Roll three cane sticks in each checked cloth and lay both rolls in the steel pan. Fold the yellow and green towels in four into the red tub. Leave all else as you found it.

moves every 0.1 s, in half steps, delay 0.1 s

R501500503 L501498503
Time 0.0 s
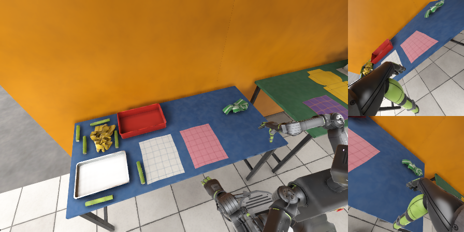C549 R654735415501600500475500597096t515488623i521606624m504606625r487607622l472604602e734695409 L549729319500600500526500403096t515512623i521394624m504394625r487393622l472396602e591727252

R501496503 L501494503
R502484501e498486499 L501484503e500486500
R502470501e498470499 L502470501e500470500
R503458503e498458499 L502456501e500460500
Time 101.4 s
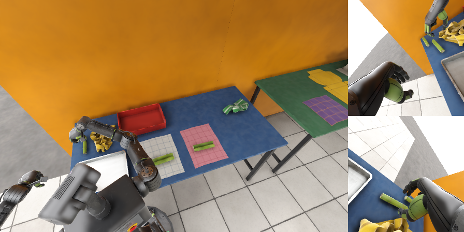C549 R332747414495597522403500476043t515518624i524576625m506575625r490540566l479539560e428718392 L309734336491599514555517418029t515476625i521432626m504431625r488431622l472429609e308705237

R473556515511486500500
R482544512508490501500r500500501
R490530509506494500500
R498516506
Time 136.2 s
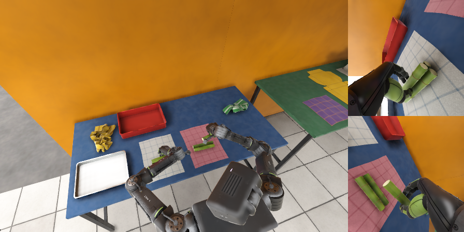C549 R565741419531593517454500589021t514529624i523565625m506565625r490543556l478542550e630725378 L475767390456588483537500407021t515472624i523436625m506436625r490457556l478458551e447726326

L501498498
Lt502475492
hold
hold
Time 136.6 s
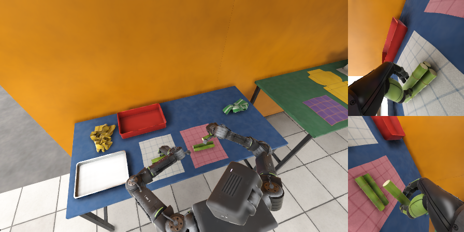C549 R565741419531593517454500589021t514529624i523565625m506565625r490543556l478542550e630725378 L475767390456588483537500407021t515472624i523436625m506436625r490457556l478458551e447726326

hold
hold
Lt501485496i499508498m500507498
L499498497t500497500i500501500m500501500
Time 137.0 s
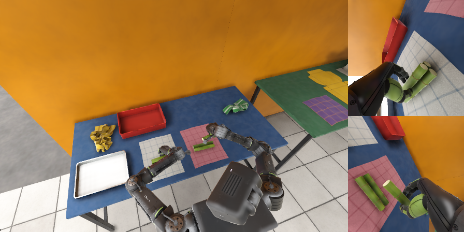C549 R565741419531593517454500589021t514529624i523565625m506565625r490543556l478542550e630725378 L475767390456588483537500407021t515472624i523436625m506436625r490457556l478458551e447726326

Lt500502500i500498500m500498500
Lt500503500i500496500m500496500
Lt500504499i500495499m500495499
Li500497500
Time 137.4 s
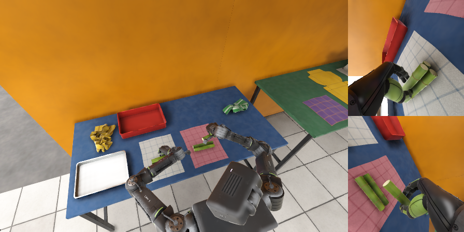C549 R565741419531593517454500589021t514529624i523565625m506565625r490543556l478542550e630725378 L475767390456588483537500407026t515475625i523434626m506434626r490457556l478458551e447726326

Li500498500m500498500
Lt501500500i500499500r500501504l500502503
Ll500501503
Lr500502507l501502506
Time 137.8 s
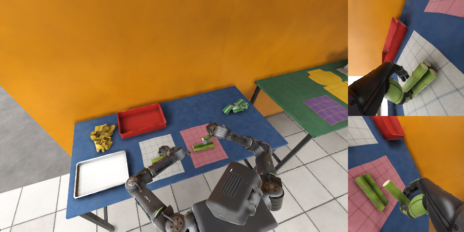C549 R565741419531593517454500589021t514529624i523565625m506565625r490543556l478542550e630725378 L475767390456588483537500407033t514478624i523431625m506430625r490457556l478458551e447726326

Lr500500504l500500504
Lr500499503
Lr500500502l500500502
Lt500499500
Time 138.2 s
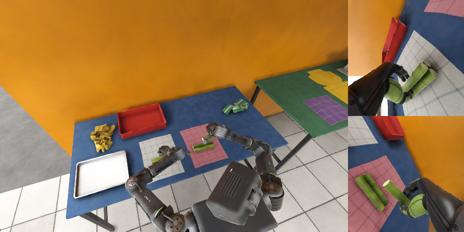C549 R565741419531593517454500589021t514529624i523565625m506565625r490543556l478542550e630725378 L475767390456588483537500407032t515477624i523430625m506430625r490459564l478460558e447726326

hold
L501494498r500501501l501500501
L501482498r500501501
L501474498r500501501
L499470497r500500501l500501501
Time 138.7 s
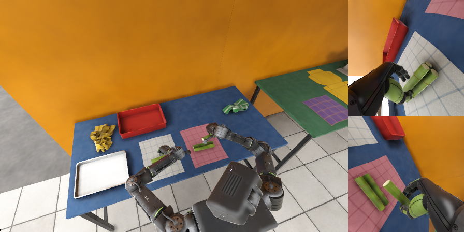C549 R565741419531593517454500589021t514529624i523565625m506565625r490543556l478542550e630725378 L475765390457588483537500407031t515476624i523430625m506430625r490460565l479460559e447725326

L499470497r500500501
L501472498
L501476498
L501486498
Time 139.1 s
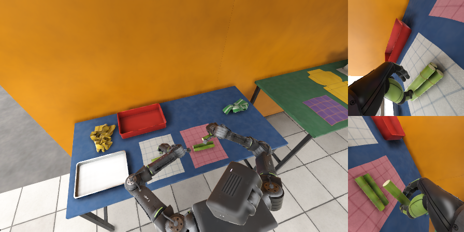C549 R565741419531593517454500589021t514529624i523565625m506565625r490543556l478542550e630725378 L475759390457588483537500407031t515476624i523430625m506430625r490460566l478461559e447723327

hold
hold
hold
R497506497500502500500 L493494491501504496500
R491514496500504500500 L483490483504510491500
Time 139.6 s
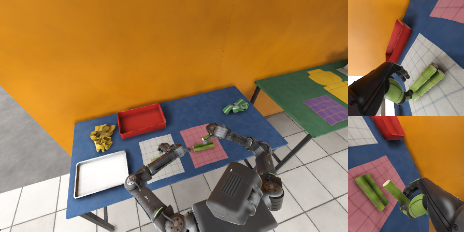C549 R565742419531593517454500589021t514529624i523565625m506565625r490543556l478542550e630725378 L475758389457589484536500407031t515476624i523430625m506430625r490460566l478461559e446722326

R485524494500508500500 L473486475507514483500
R481532495500510500500 L465482469508516480500
R479536494500510500500 L462480466507518477500
R481534495500510500500 L464480465507520477500
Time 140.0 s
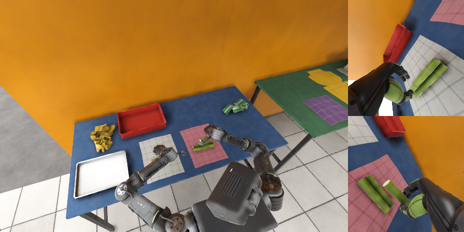C549 R561748418532594514460500592021t514529624i523565625m506565625r490543556l478542550e626729378 L468755384469595493525501403031t515476624i523430625m506430625r490460566l478461559e435721312

R483534495500510500500 L466480467509520478500
R483536495500510500500 L466482467509520478500
R481536495500508500500 L466482467507520477500
R483534495500510500500 L466482467507518477500
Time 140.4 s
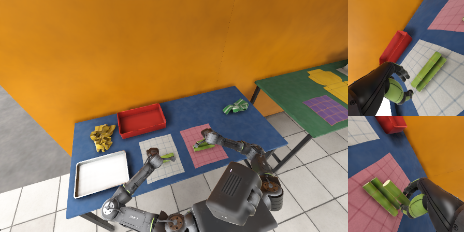C549 R558756418533593512466500594021t514529624i523565625m506565625r490543556l478542550e622732378 L462752378483599502512504401031t515476624i523430625m506430625r490460566l478461559e427718296

R484530496500508500500 L470482471507516481500
R488524498500506500500 L475484475507514483500
R493518497502506501500 L481490482503510486500
R496514499 L487492489504506491500
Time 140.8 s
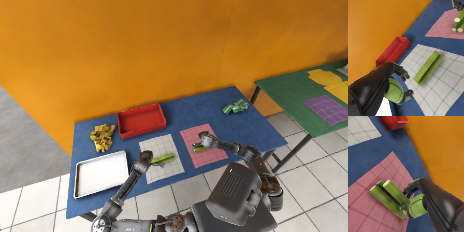C549 R554762417534593510472500596021t514529624i523565625m506565625r490543556l478542550e618736377 L456749373497600508501508400031t515476624i523430625m506430625r490460566l478461559e423713279

R498506499500502500500 L494494493
Rt503524491i499488496
hold
hold
